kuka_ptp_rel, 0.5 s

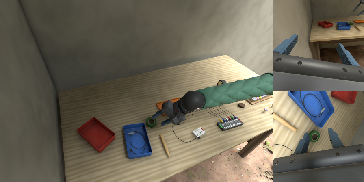R joints -44 65 22 124 -138 50 -55, 534 -591 144, 58 -3 -81, 81 -8 58, 52. L joints -13 11 -8 122 78 -48 99, 576 60 157, 53 -84 -7, -82 -49 -30, 110. Torso joints 841. Camera 575 -91 778, 12 -73 -68, -98 -19 4

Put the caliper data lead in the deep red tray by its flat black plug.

R: PTP_REL {A1 15.26, A2 12.59, A3 -19.51, A4 -0.99, A5 2.38, A6 7.36, A7 -8.33}
R: GRIP(45.0)
L: PTP_REL {A1 -0.06, A2 0.01, A3 0.00, A4 0.14, A5 -0.05, A6 0.00, A7 0.06}
